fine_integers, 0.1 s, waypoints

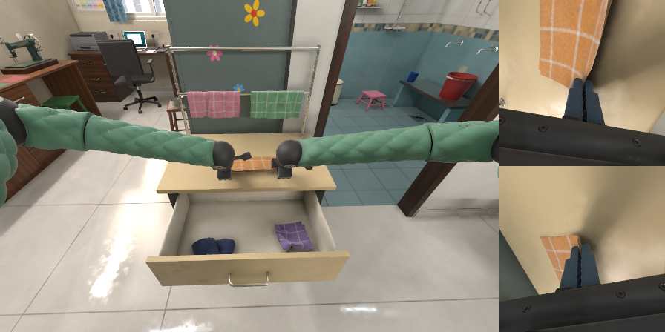R 787 -124 819, 59 1 -81, -81 -2 -59, 2. L 780 92 819, 59 2 -81, -81 -2 -59, 2. Base. Head 0 39. Camera 150 0 1363, 77 0 -64, 0 -100 0
78705,-12428,81944,-18784,18357,-5976,207,77998,9249,81869,-18817,18343,-5923,211,0,0,0,16,6804

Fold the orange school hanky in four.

78742,-12428,82022,-18775,18349,-5990,1207,77901,9322,82018,-18888,18404,-5833,1211,-10,7,0,15,6799
